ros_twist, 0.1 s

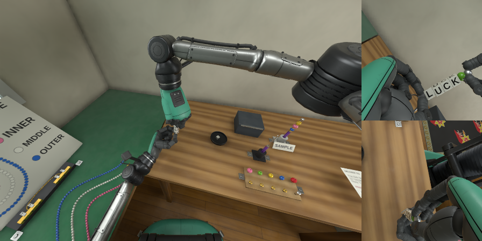R 449 16 978, 36 22 -91, -77 -49 -42, 5, tips 15 36 125, 24 55 126, 6 58 126, -10 41 59, -22 41 53. L 452 12 892, 26 -95 19, -97 -26 1, 0, tips 18 -37 106, 19 -55 108, 7 -44 66, -10 -42 59, -21 -40 53. Base. Head 0 38. Camera 147 0 1281, 69 0 -72, 0 -100 0

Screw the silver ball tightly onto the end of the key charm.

right_twist: {linear: {x: 0.004, y: 0.000, z: -0.004}, angular: {x: -0.06, y: -0.04, z: -1.97}}
right_gripper: {position: 0.000}
right_thumb: {thumb_x: 0.000, thumb_y: 0.000, thumb_z: 0.000}
right_index: {index_x: 0.000, index_y: 0.000, index_z: 0.000}
right_middle: {middle_x: 0.000, middle_y: 0.000, middle_z: 0.000}
right_ring: {ring_x: 0.000, ring_y: 0.000, ring_z: 0.000}
right_little: {little_x: 0.000, little_y: 0.000, little_z: 0.000}
left_twist: {linear: {x: 0.000, y: 0.000, z: 0.000}, angular: {x: 0.00, y: 0.00, z: 0.00}}
left_gripper: {position: 0.000}
left_thumb: {thumb_x: 0.000, thumb_y: 0.000, thumb_z: 0.000}
left_index: {index_x: 0.000, index_y: 0.000, index_z: 0.000}
left_middle: {middle_x: 0.000, middle_y: 0.000, middle_z: 0.000}
left_ring: {ring_x: 0.000, ring_y: 0.000, ring_z: 0.000}
left_little: {little_x: 0.000, little_y: 0.000, little_z: 0.000}
cmd_vel: {linear: {x: 0.000, y: 0.000}, angular: {z: 0.00}}
head: {pan: 0.00, tilt: 0.00}
